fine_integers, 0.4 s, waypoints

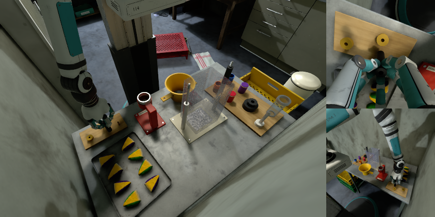R 371 -374 87, 0 0 -100, 58 82 0, 15, tips 0 -15 145, 15 -4 146, 10 13 146, -9 13 146, -14 -5 146. Camera 817 -334 673, -50 30 -81, 54 84 -3
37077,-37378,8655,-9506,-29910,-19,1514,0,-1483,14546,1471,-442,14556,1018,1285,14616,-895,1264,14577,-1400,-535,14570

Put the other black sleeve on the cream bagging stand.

37099,-37420,9928,-9506,-29908,-11,3,0,330,13433,-1034,176,12843,-733,-924,12706,702,-937,12773,1000,567,12768
